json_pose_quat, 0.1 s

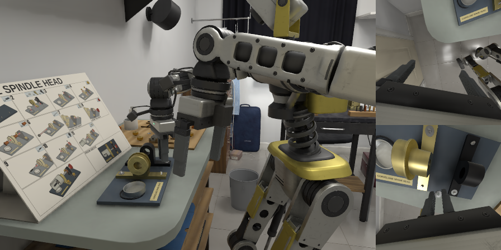R 413 9 922, 0 -1 -100, 25 -97 1, 17. L 353 320 1030, 15 0 -99, -68 -73 -10, 110. Base. Camera 427 793 1229, -11 -96 -26, -99 12 -2
{"right": {"position": [0.413, 0.009, 0.922], "rotation": [0.005, 0.992, 0.124, -0.001], "gripper": 0.017}, "left": {"position": [0.353, 0.320, 1.030], "rotation": [0.028, -0.927, 0.367, -0.070], "gripper": 0.110}, "base": [0.000, 0.000, 0.000]}

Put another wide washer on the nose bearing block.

{"right": {"position": [0.421, 0.046, 0.917], "rotation": [-0.001, 0.988, 0.154, 0.001], "gripper": 0.013}, "left": {"rotation": [0.028, -0.927, 0.367, -0.071]}}
